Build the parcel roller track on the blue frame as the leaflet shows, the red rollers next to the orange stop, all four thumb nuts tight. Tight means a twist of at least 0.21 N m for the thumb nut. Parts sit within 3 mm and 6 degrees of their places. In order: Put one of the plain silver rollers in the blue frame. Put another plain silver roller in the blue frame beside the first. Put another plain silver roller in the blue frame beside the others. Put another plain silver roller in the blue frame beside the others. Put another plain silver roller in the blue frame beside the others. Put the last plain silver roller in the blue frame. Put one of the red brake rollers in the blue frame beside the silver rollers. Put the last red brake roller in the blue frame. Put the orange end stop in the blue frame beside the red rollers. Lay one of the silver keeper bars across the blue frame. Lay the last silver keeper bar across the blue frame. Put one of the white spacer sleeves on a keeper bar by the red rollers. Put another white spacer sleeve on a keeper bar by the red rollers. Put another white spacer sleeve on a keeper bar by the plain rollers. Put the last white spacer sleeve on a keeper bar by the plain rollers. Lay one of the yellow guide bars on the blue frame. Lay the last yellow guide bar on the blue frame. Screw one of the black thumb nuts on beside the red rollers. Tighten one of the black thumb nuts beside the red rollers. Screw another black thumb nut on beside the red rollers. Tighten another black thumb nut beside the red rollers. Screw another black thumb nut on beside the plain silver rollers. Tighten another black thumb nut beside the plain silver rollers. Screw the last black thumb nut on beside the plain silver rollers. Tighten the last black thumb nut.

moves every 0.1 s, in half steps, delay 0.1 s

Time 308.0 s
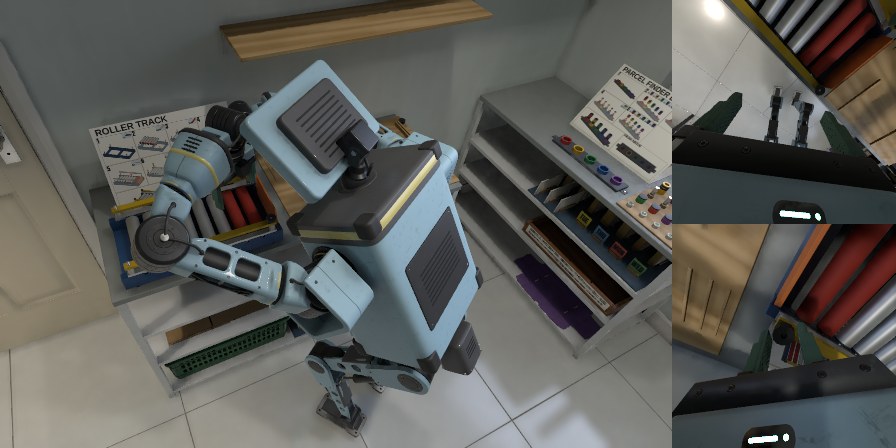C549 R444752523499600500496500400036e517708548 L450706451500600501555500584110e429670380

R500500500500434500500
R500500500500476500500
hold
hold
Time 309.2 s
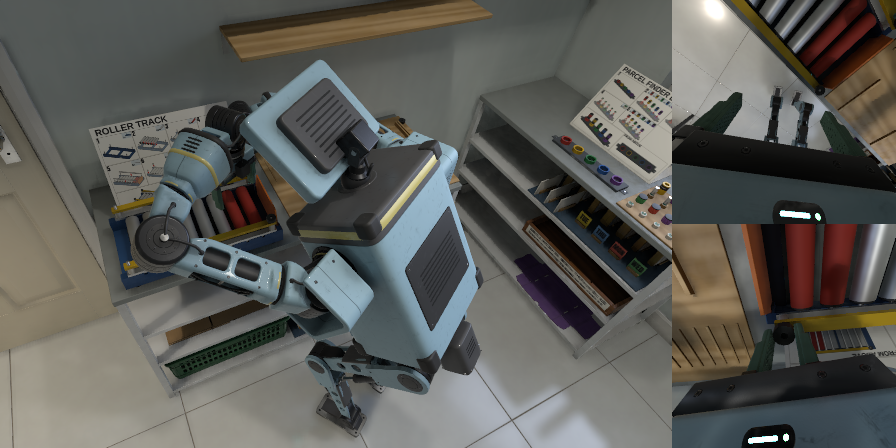C549 R444752523500600500403500474028e517708547 L450706451500600501555500584110e429670380

R500500500500614500500
R500500500500612500500
R500500500500612500500
R500500500500612500500e504498502
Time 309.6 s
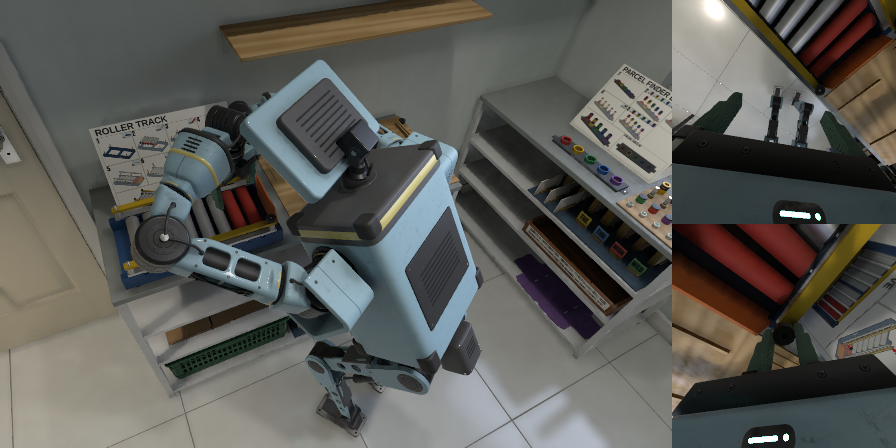C549 R444752523500600500416500554028e517709547 L450706451500600501555500584110e429670380

R500500500500612500500
R500500500500612500500
R500500500500612500500
R500500500500612500500
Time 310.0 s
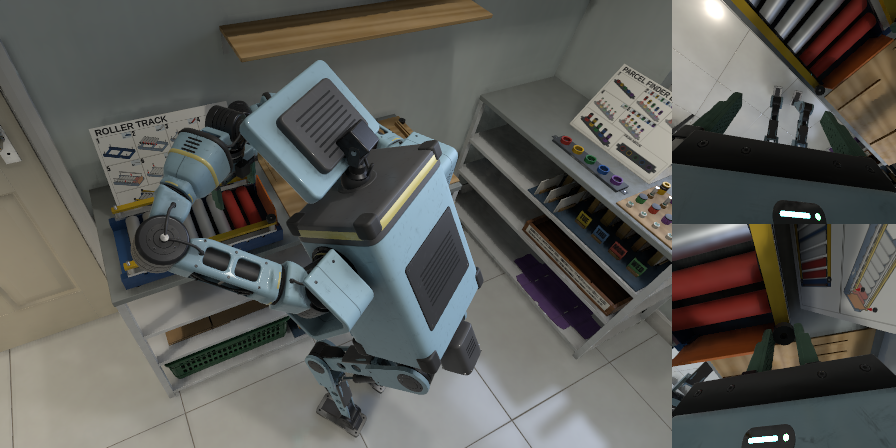C549 R444752523500600500483500599028e517709547 L450706451500600501554500584110e429670380

R500500500500612500500
R500500500500612500500
R500500500500612500500
R500500500500612500500
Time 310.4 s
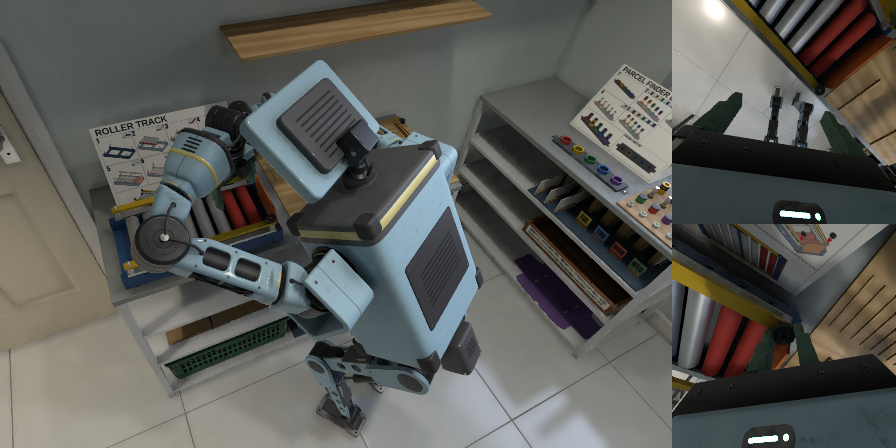C549 R444752523500600500552500585028e517710547 L450706451500600501555500584110e429670380

R501500498500614500500
R501500498500612500500
R501500498500610500500e500498500
R501500498500612500500
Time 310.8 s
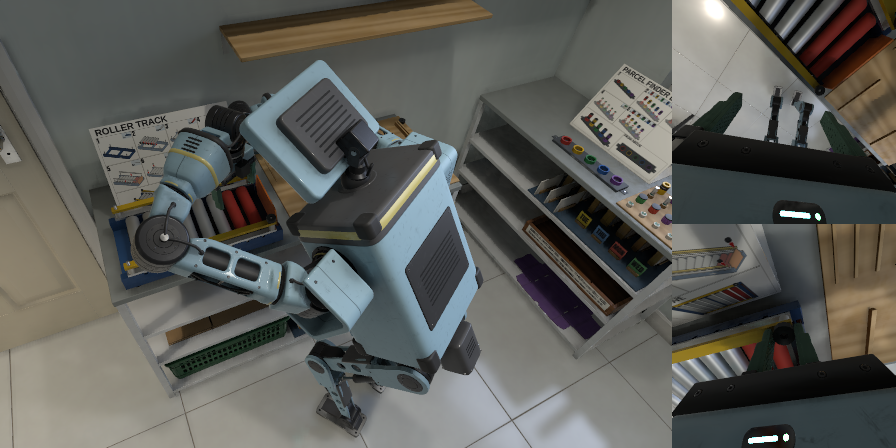C549 R444752523500600500600500508028e517710547 L450706451500600501555500584110e429670380

R500500500500612500500
R500500500500612500500
R500500500500614500500
R501500498500606500500
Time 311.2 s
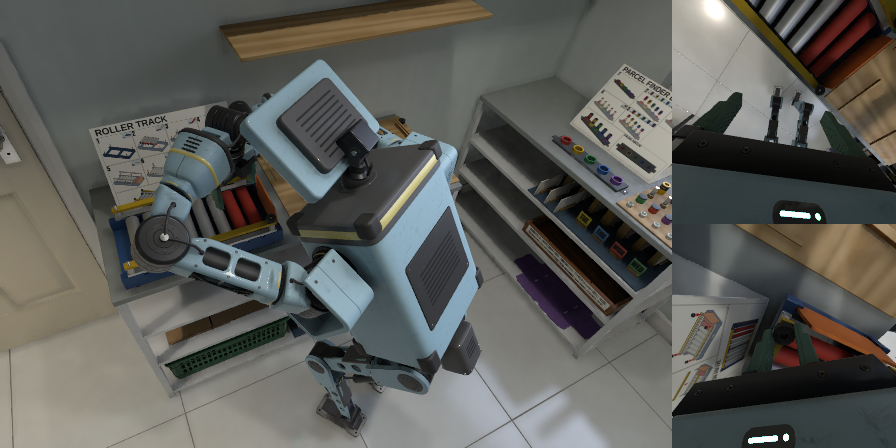C549 R444752523499600500573500432028e517711547 L450706451500600500555500584110e429670380

R500500500500566500500
R500500500500524500500
hold
hold
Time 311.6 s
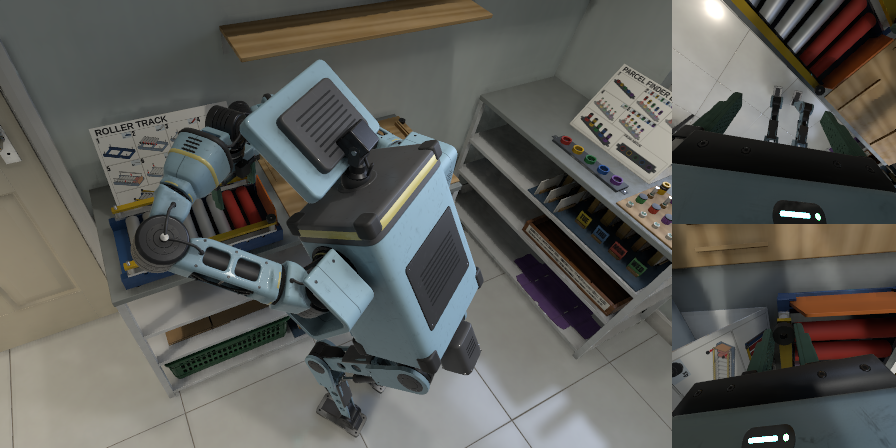C549 R444752523499600500559500419028e517712547 L450706451500600501555500584110e429670380

R500500500500452500507
R500500500500406500500
R500500500500390500500
R500500500500388500500
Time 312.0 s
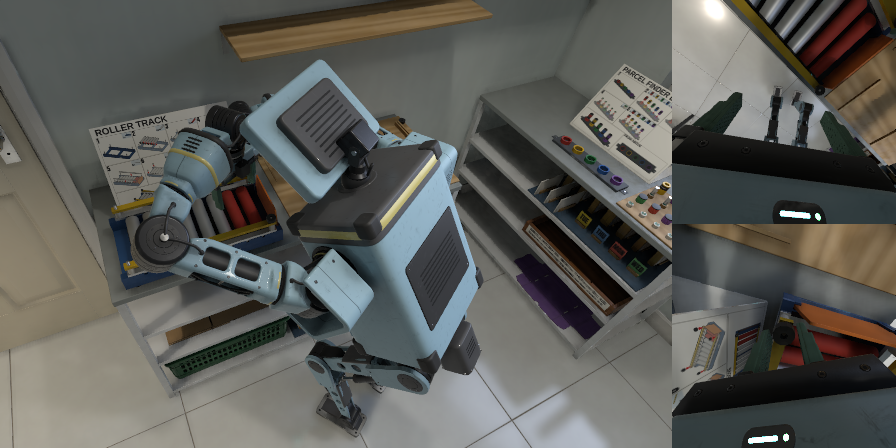C549 R444752523500600500592500460035e517711547 L450706451500600501555500584110e429670380

R500500500500388500500
R500500500500388500500
R500500500500388500500
R500500500500388500500
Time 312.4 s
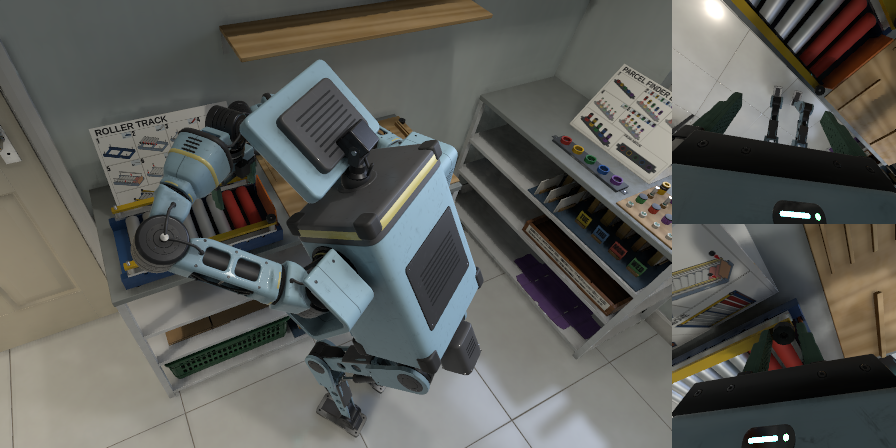C549 R444752523500600500591500542035e517710547 L450706451500600501555500584110e429670380

R500500500500388500500
R500500500500388500500
R500500500500388500500
R500500500500388500500
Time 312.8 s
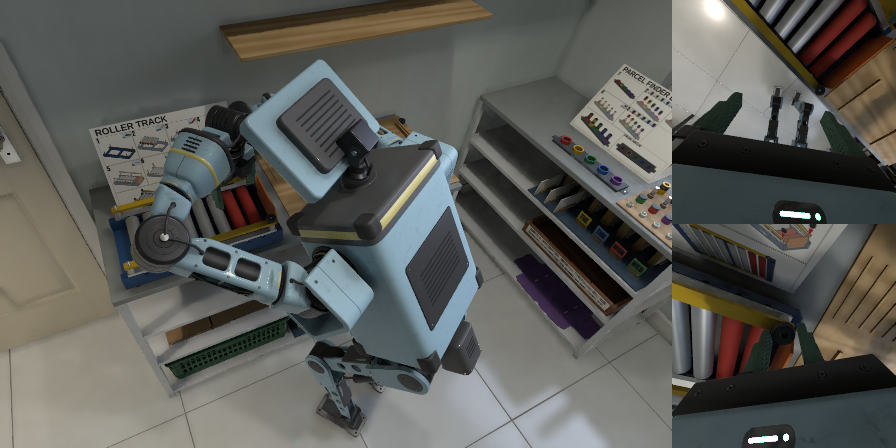C549 R444752523500600500521500598035e517710547 L450706451500600501555500584110e429670380

R500500500500388500500
R500500500500388500500
R500500500500388500500
R500500500500388500500
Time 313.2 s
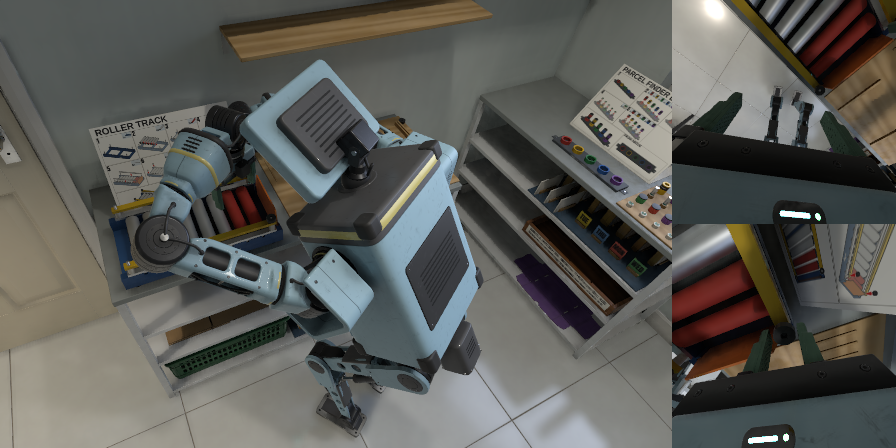C549 R444752523500600500442499581035e517709547 L450706451500600501555500584110e429670380

R500500500500388500500
R500500500500388500500
R500500500500386500500
R500500500500388500500
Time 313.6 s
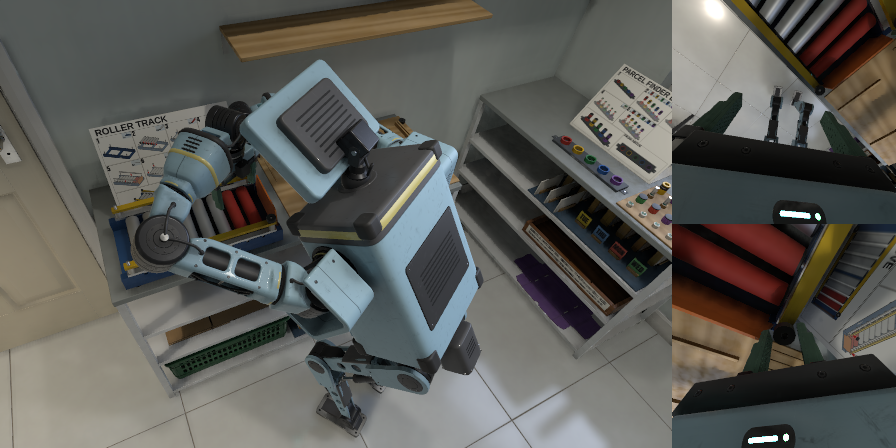C549 R444752523499600501402499522035e517708547 L450706451500600501555500584110e429670380

R500500500500388500500
R500500500500388500500
R500500500501386498500
R500500500501388498500
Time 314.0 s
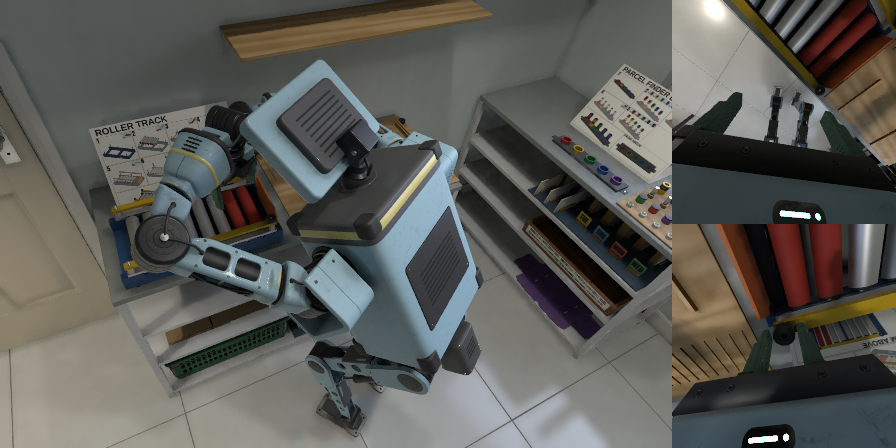C549 R444752523499600501424500435035e517708548 L450706451500600501555500584110e429670380

R500500500500388500500
R500500500500388500500
R500500500500388500500
R500500500501396498500
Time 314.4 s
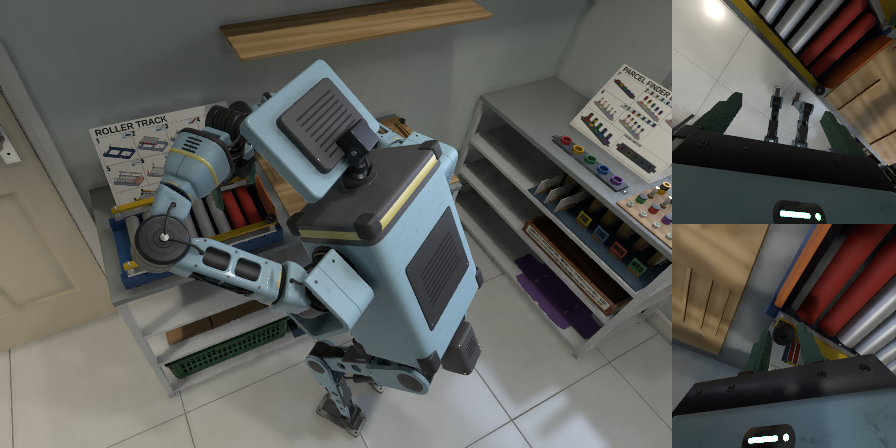C549 R444752523499600500487500401035e517708548 L450706451500600501555500584110e429670380

R499500502501434498500
R500500500500474500500
hold
hold
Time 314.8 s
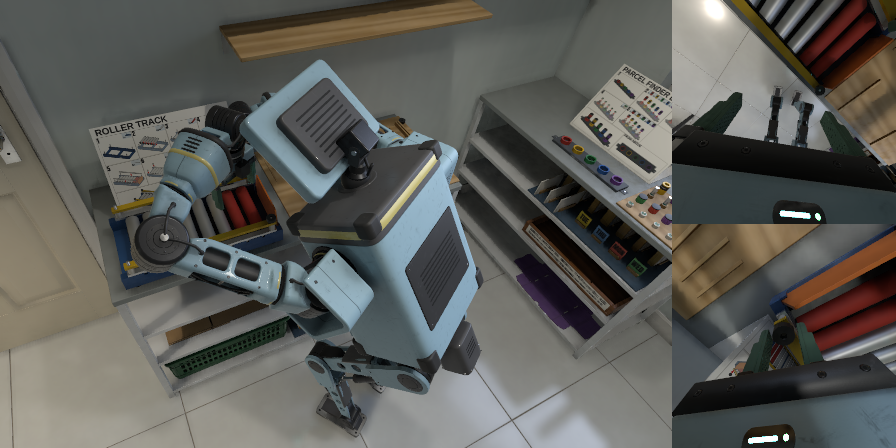C549 R444752523499600500517500401035e517708548 L450706451500600501555500584110e429670380

R500500500500548500490
R500500500500594500500
R500500500500612500500e502498501
R500500500500612500500
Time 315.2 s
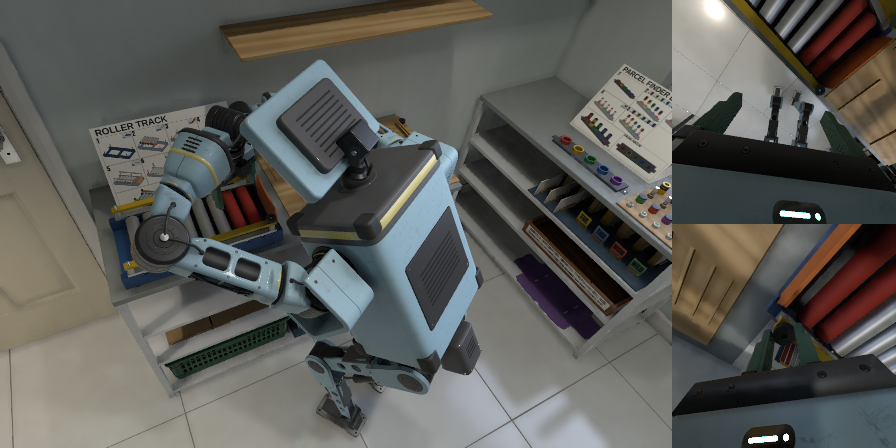C549 R444752523499600500464500407029e517708548 L450706451500600500555500584110e429670380

R500500500500614500500
R500500500500612500500
R500500500500612500500
R500500500500612500500
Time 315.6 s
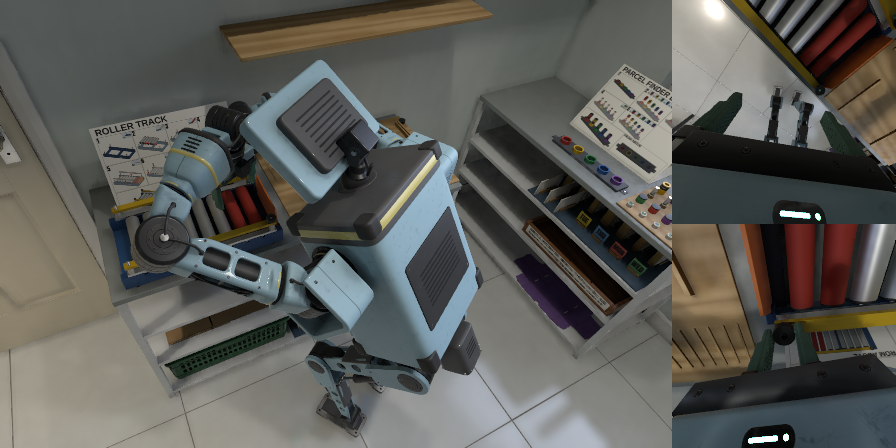C549 R444752523500600500407500464029e517708547 L450706451500600501554500584110e429670380

R500500500500612500500
R500500500500612500500
R500500500500612500500e504498502
R500500500502612501500
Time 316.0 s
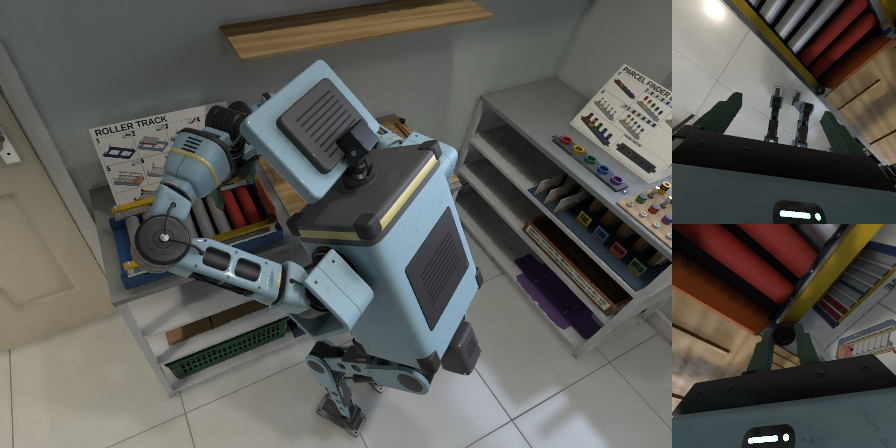C549 R444753523500600500416500554029e517708547 L450706451500600501555500584110e429670380

R500500500502612501500
R500500500502612501500
R500500500499612502500
R500500500500612500500
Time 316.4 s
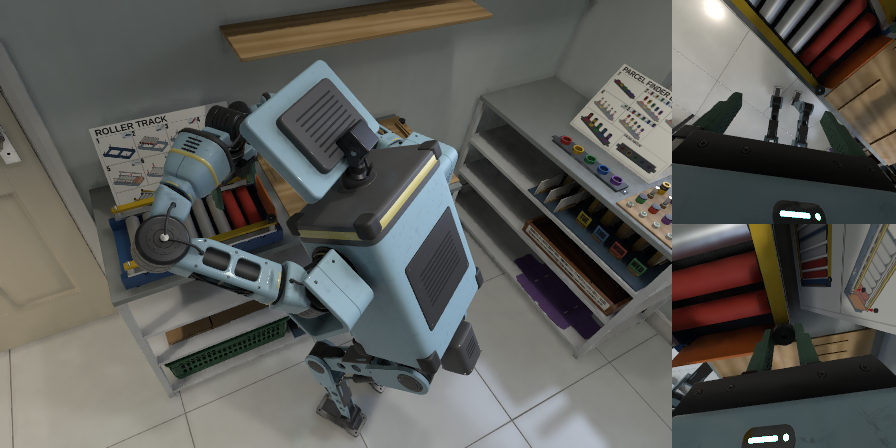C549 R444753523500600500473500596029e517709547 L450706451500600501555500584110e429670380

R500500500500612500500
R500500500500612500500
R501500498502612501500
R501500498502612501500
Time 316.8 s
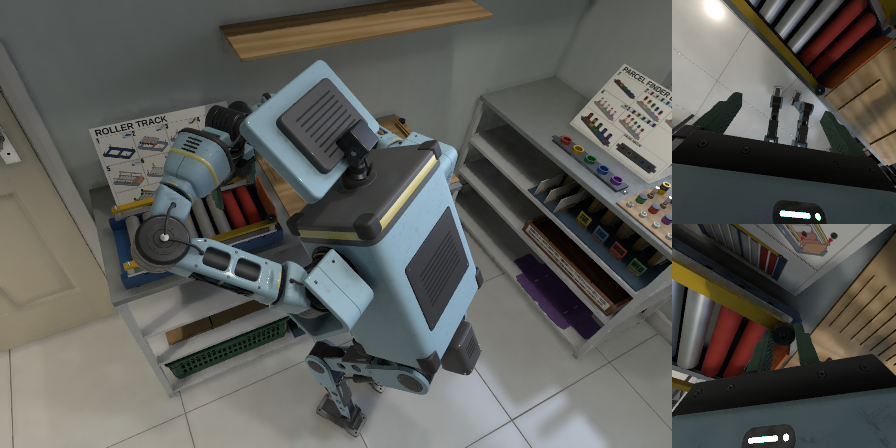C549 R444753523499600500561500579029e517710547 L450706451500600501555500584110e429670380

R501500498500612500500e500498500
R501500498498612499500
R501500498500612500500
R501500498500612500500
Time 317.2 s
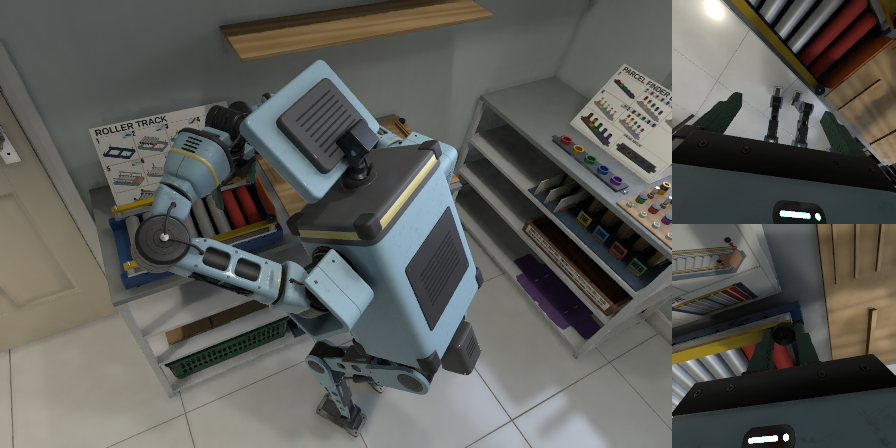C549 R444753523500600501600500508029e517710547 L450706451500600501555500584110e429670380

R501500498500614500500
R501500498499612502500
R501500498499612502500
R501500498500606500500
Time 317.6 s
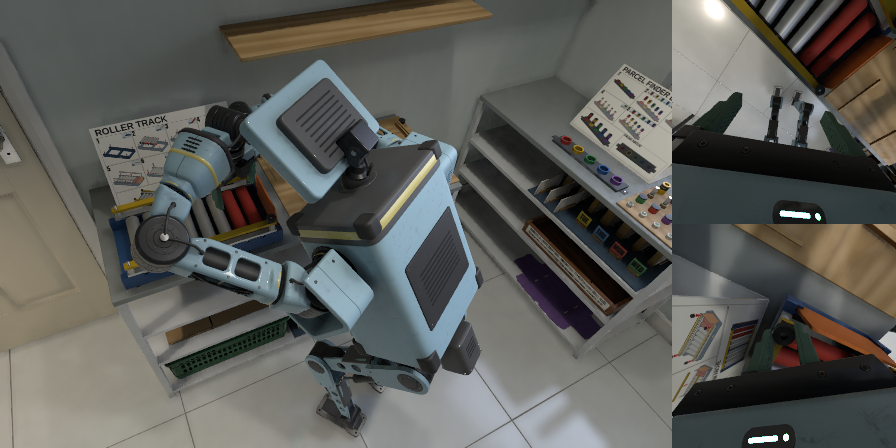C549 R444753523499600500580501440029e517711547 L450706451500600500555500584110e429670380

R501500498500566500500
hold
R500500500500504500500
hold
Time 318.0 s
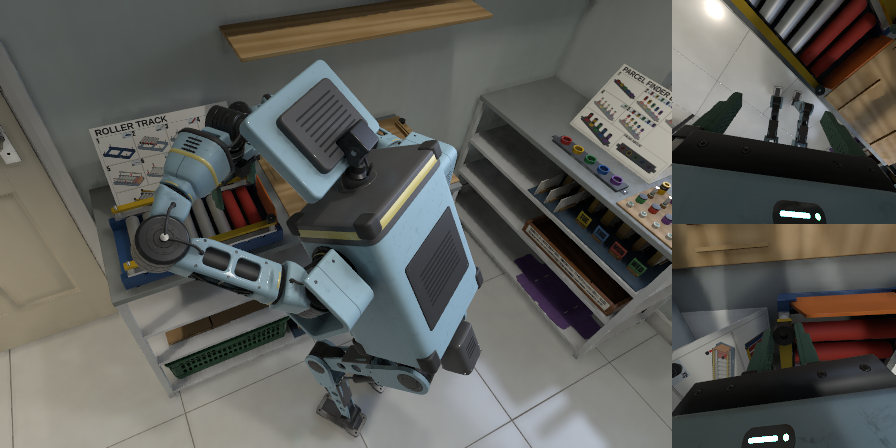C549 R444753523500600500558501419029e517712547 L450706451500600501554500584110e429670380

hold
R500500500500454500510
R501500498500408500507
R500500500500390500500
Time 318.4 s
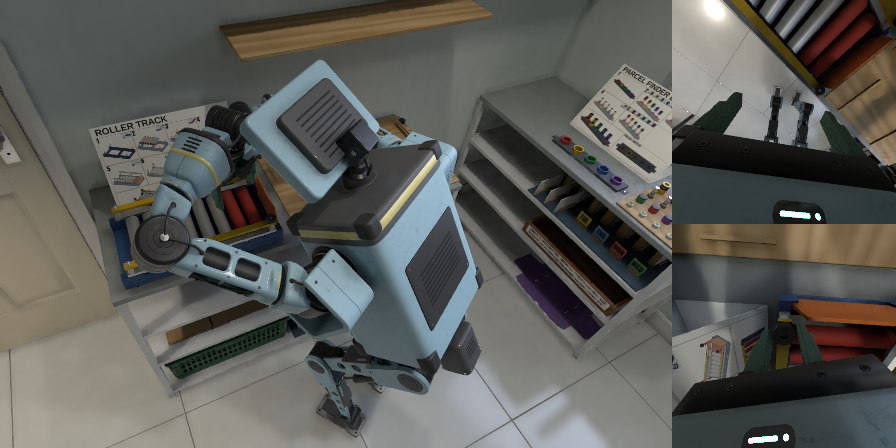C549 R444753523499600500581501442036e517711547 L450706451500600501554500584110e429670380

R500500500500388500500
R499500502500390500500
R500500500500388500500
R500500500500390500500
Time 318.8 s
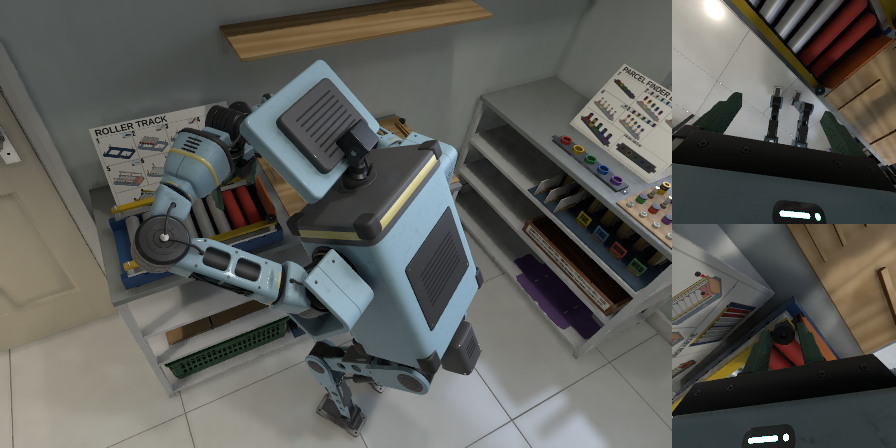C549 R444753523499600500595500530036e517711547 L450706451500600501555500584110e429670380

R500500500500390500500
R500500500500390500500
R500500500500388500500
R500500500500388500500
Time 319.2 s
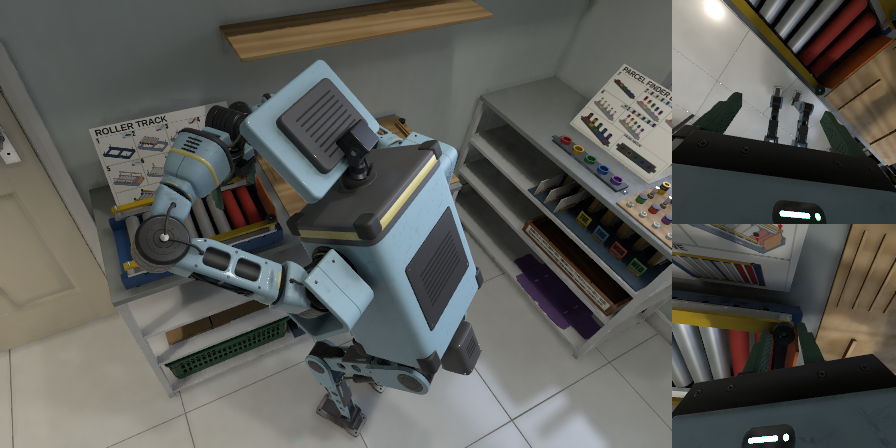C549 R444753523500600500552500585036e517710547 L450706451500600501555500584110e429670380

R500498500500388500500
R500498500500390500500
R500500500500388500500
R500502500500388500500
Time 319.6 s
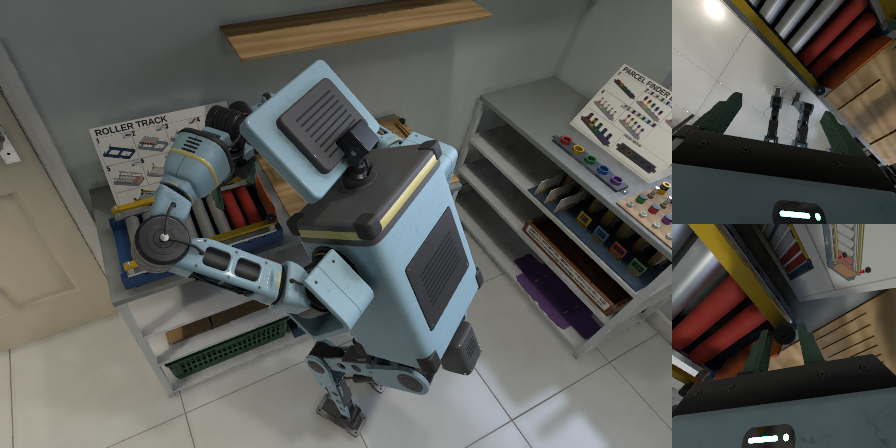C549 R444753523500600500463500593036e517709547 L450706451500600501555500584110e429670380

R500500500500388500500
R500500500500390500500
R500500500500390500500
R500500500500388500500
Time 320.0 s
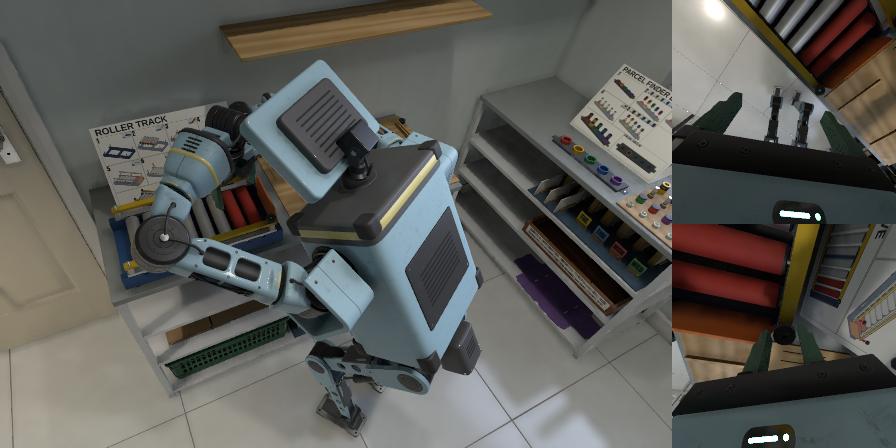C549 R444753523499600500407499536036e517709547 L450706451500600501555500584110e429670380

R500500500500388500500
R500500500500390500500
R500500500500390500500
R500500500500390500500
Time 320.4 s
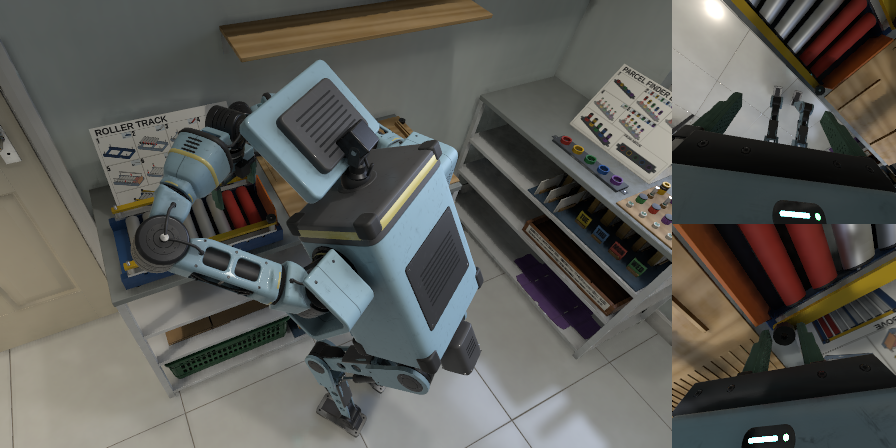C549 R444753523499600500410499456036e517708548 L450706451500600501555500584110e429670380

R500500500500390500500
R500500500500388500500
R500500500500388500500
R500500500501388498500
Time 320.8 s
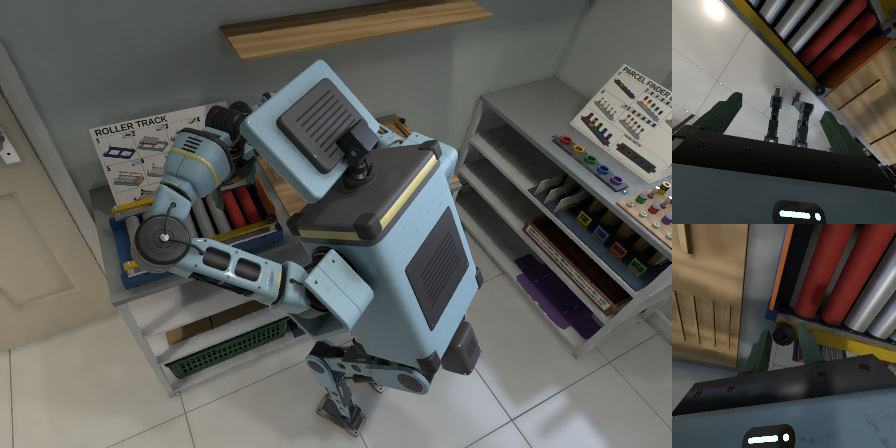C549 R444753523499600500461499408036e517708548 L450706451500600501555500584110e429670380

R499500502501398498500
R500500500500434500500
R500500500
hold
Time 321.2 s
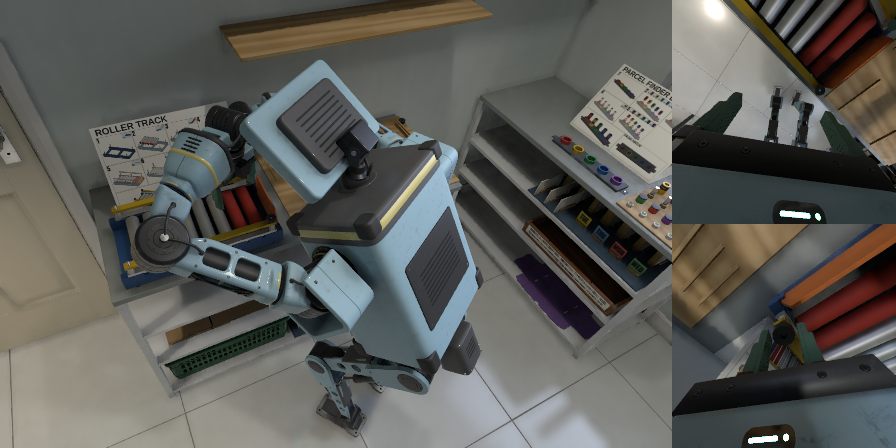C549 R444753523499600500510500400036e517708548 L450706451500600501555500584110e429670380

hold
R500500500500542500482
R500500500500586500500e502496501
R500500500500604500500
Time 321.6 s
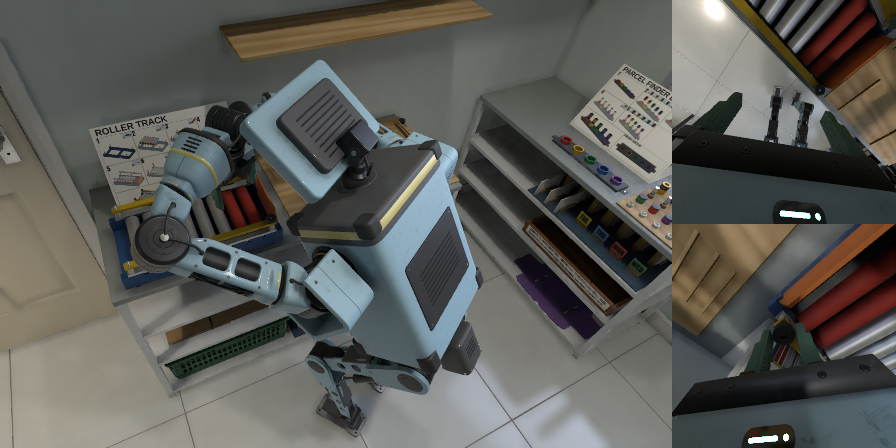C549 R444753523499600500470500405029e517708548 L450706451500600501555500584110e429670380

R500500500500604500500
R500500500500604500500
R500500500500604500500
R500500500500604500500
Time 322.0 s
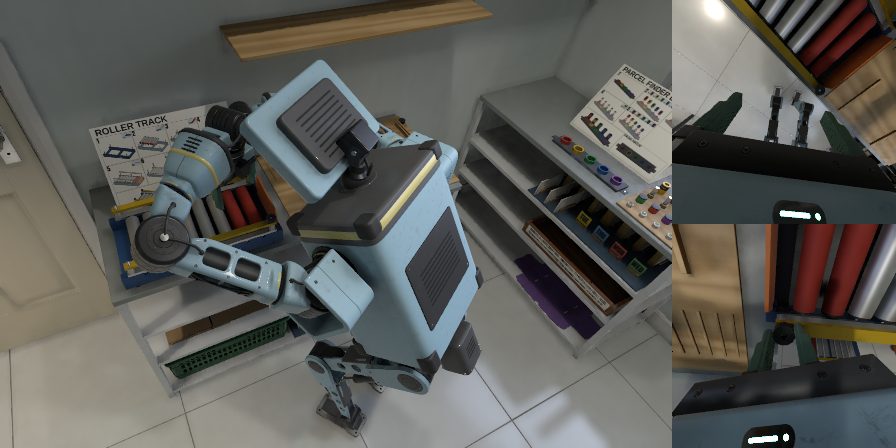C549 R444753523499600500412500453028e517708547 L450706451500600501555500584110e429670380

R500500500500604500500
R500500500500604500500
R500500500500604500500
R500500500500606500500
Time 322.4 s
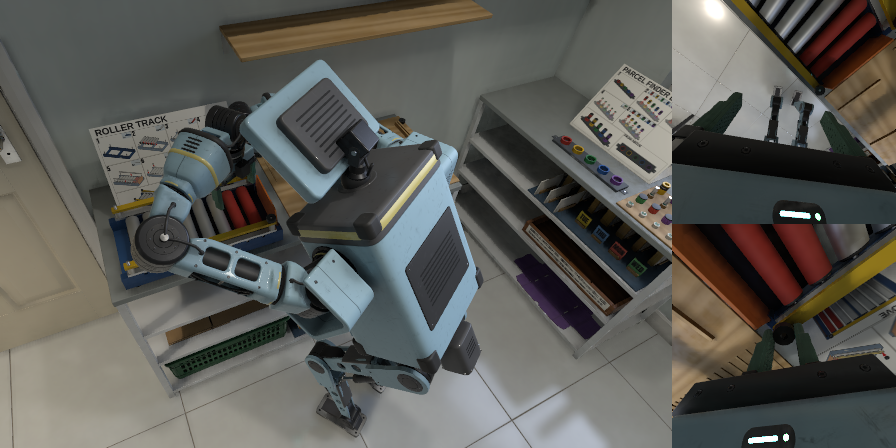C549 R444753523500600500404500527028e517709547 L450706451500600501555500584110e429670380

R500500500500604500500e502498501
R500500500500604500500
R500500500500604500500
R500500500500606500500
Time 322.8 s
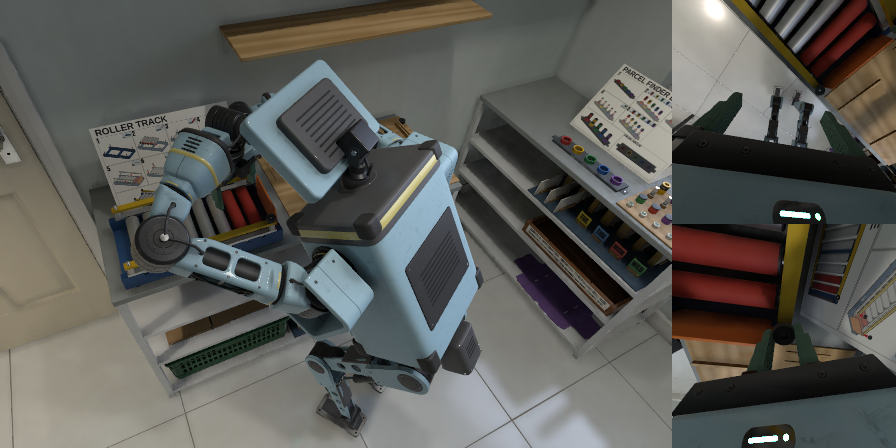C549 R444753523500600500442500582028e517709547 L450706451500600501555500584110e429670380

R500500500500604500500
R500500500500604500500
R500500500500604500500
R500500500500604500500
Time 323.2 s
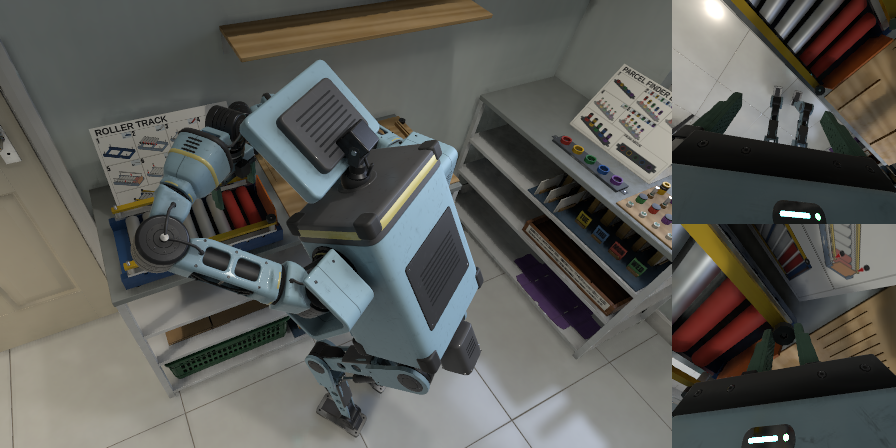C549 R444753523500600500515500599028e517710547 L450706451500600501555500584110e429670380

R500500500500604500500
R501500498500606500500e500498500
R501500498500600500500
R500500500500564500500
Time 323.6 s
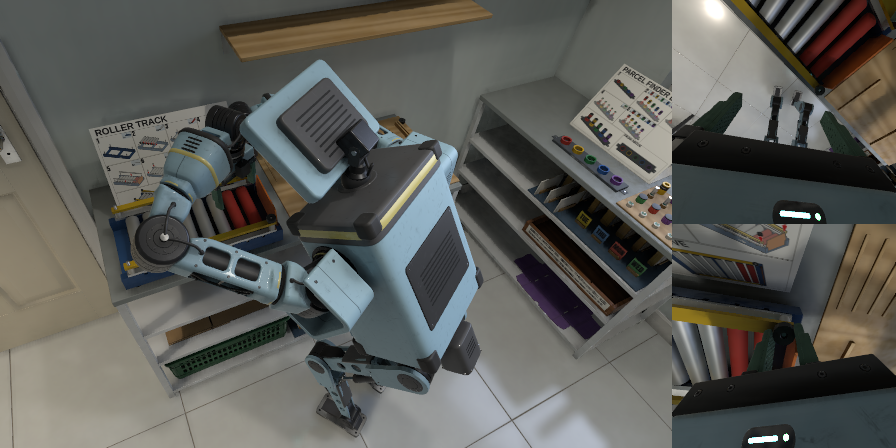C549 R444753523500600500581500558028e517710547 L450706451500600501555500584110e429670380

R500500500500526500500
hold
hold
R500500500500504500510
R500500500500504500509
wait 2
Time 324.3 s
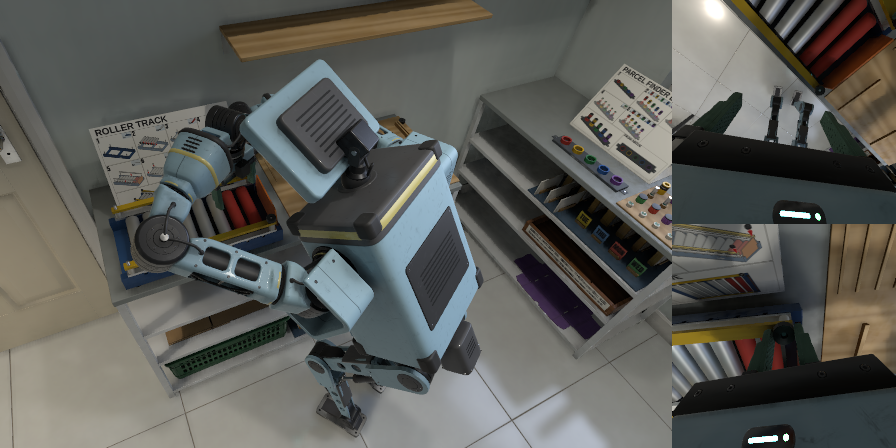C549 R444753523500600500584500554028e517710547 L450706451500600501555500584110e428670380

hold
hold
R500498500
R504482502500500500500
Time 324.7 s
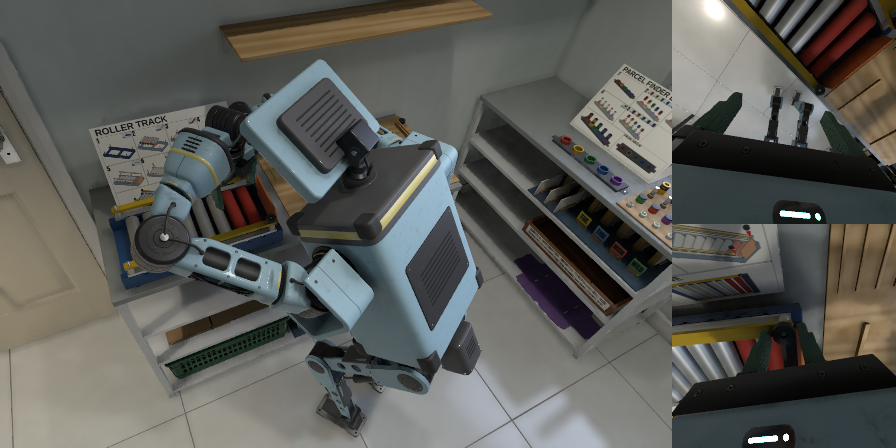C549 R444753523500600500585500553037e517710547 L450706451500600501555500584110e428670380

R512466508500498500507
R540470526500492500500
R568486547500486500500
R587496558500480500500
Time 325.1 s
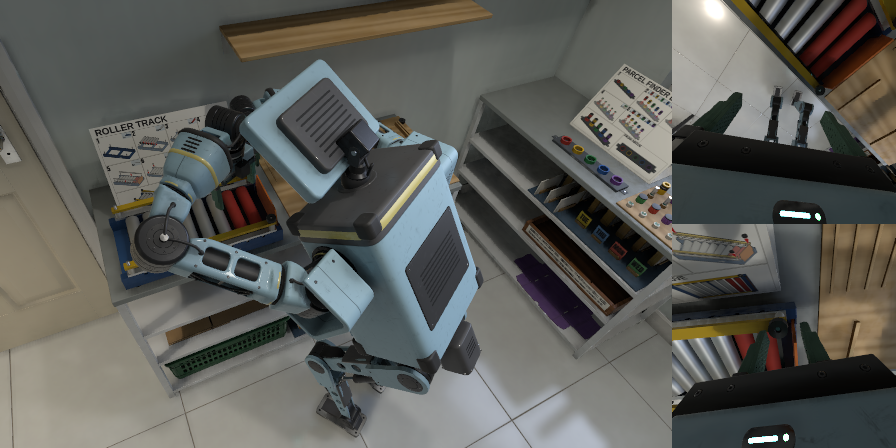C549 R450747527499600500582500557044e524708553 L450706451500600501554499584110e428670380

R590500562500478500500
R589500564499476497500
R589500564499474497500
R590500566501474498500
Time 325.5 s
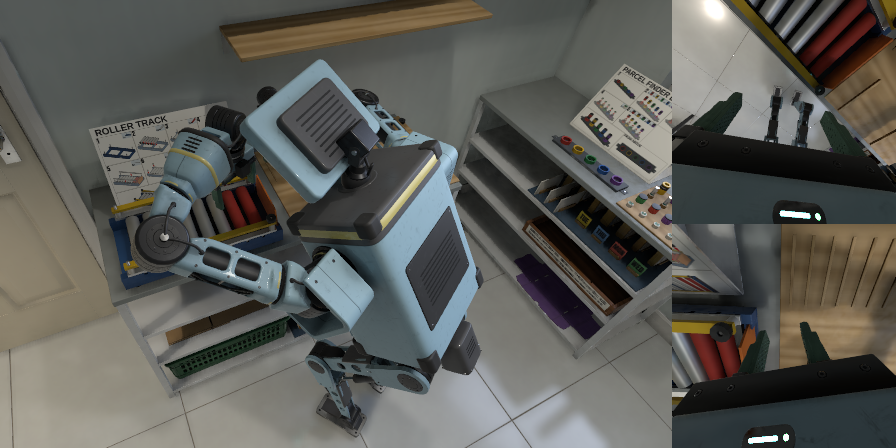C549 R471747542500600500570500572044e544709563 L450706451500600501555499584110e428670380

R587502567500472500500
R586500569498472499500
R586500569499470497500
R586500569501468498500e594492508
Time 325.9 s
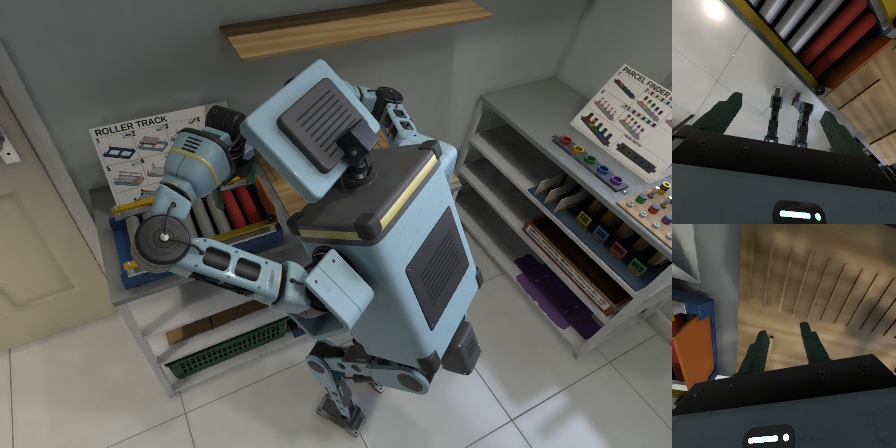C549 R490747557500600500553500585044e565710568 L450706451500600501555499584110e428670380

R585500568500468500500e590490502
R586500569500468500500
R586500569500468500500
R585502568500468500500
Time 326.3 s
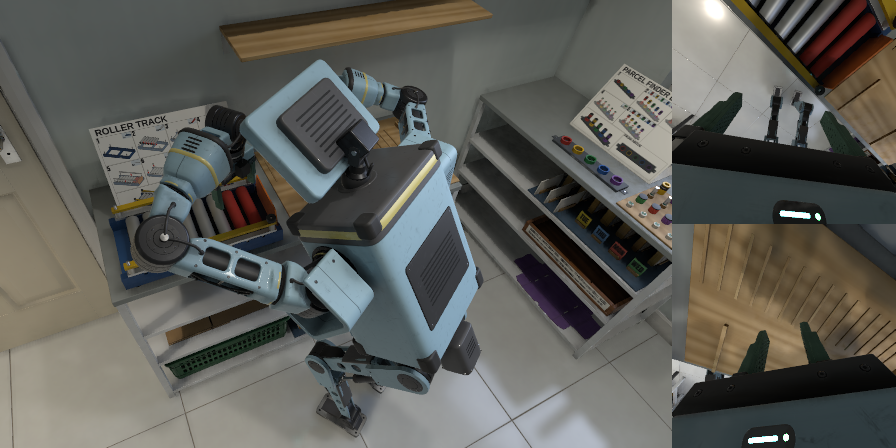C549 R509748572499600500531500595044e585708568 L450706451500600501555499584110e428670380

R584500570500468500500
R586500571501466498500
R586502569501466498500
R586502569500468500500
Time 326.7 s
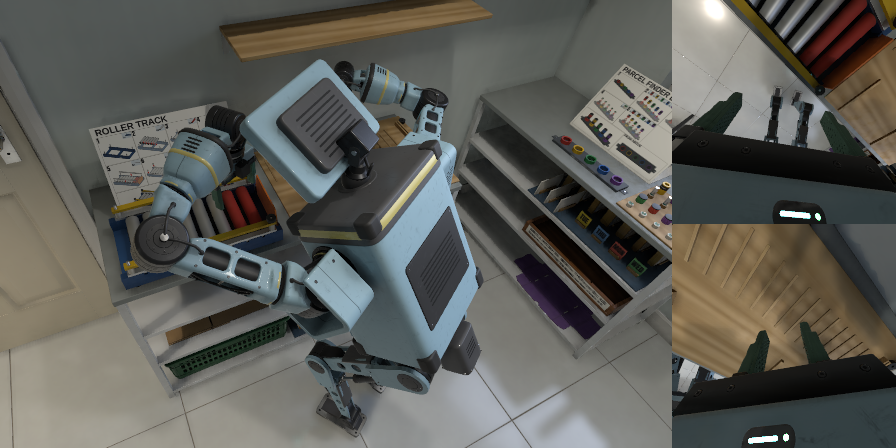C549 R527748587500600500507500600044e599708564 L450706451500600501555499584110e428670380

R586502569500468500500
R586504569500466500500
R585506568500468500500
R585508568500470500500
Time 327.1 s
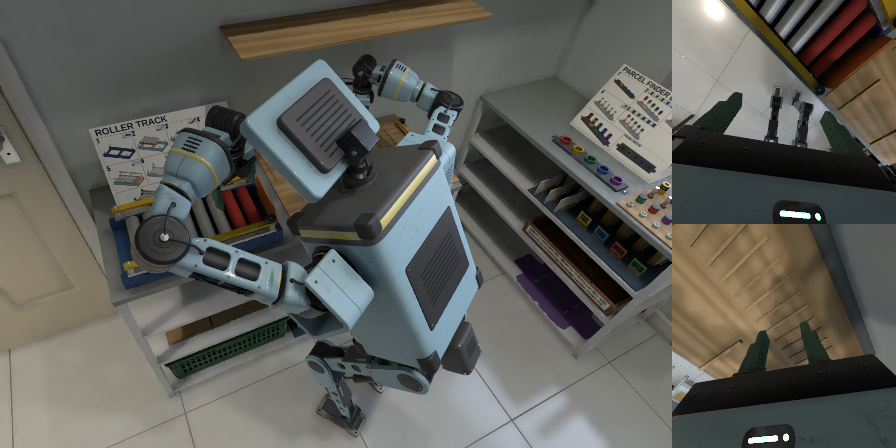C549 R543748600499600500486500599044e609706560 L450706451500600501555499584110e428670380

R585510568503470499500
R586510569503470499500
R586510569500470500500
R586514569500472500500
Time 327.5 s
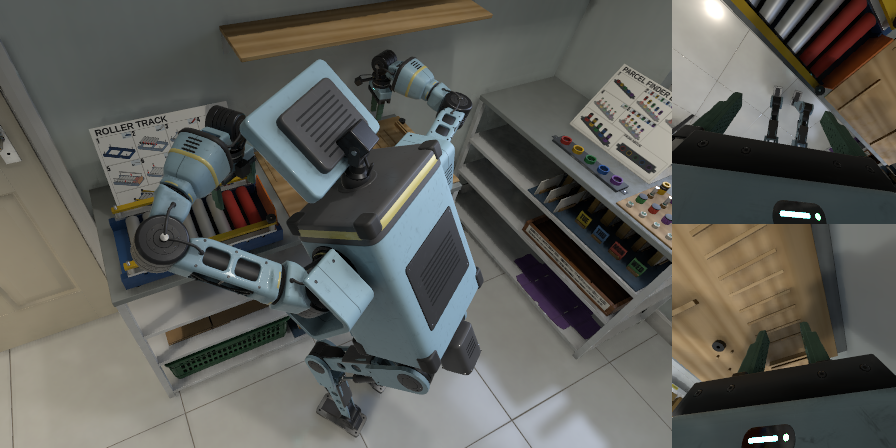C549 R561751615499600500465500594044e613706558 L450706451500600501555499584110e428670380

R583518567500474500500
R583522567501476498500
R577524565503478499500
R563526553503484499500
